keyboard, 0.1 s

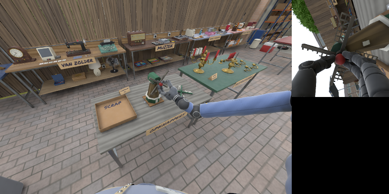R 133 495 690, -47 1 88, -38 90 -21, 17, tips 0 -24 176, 15 14 177, -15 17 178. Base. Camera 769, 0 68 73, 100 0 0

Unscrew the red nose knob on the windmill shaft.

> d1 i5 l9 x15
